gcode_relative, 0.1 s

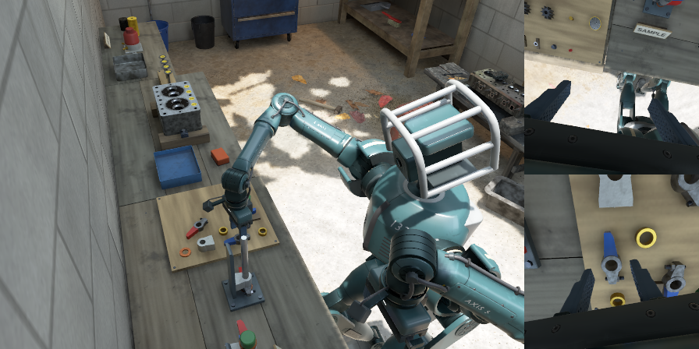R 461 -229 858, -1 0 -100, 21 -98 -1, 52. L 329 332 1155, 0 0 -100, 0 -100 0, 110. Base. Camera 642 637 1844, -22 -73 -65, -96 29 0

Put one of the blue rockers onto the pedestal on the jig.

T1 G91 G1 X0.0 Y0.3 Z-3.1 A0.0 B0.0 C0.0 S44.5
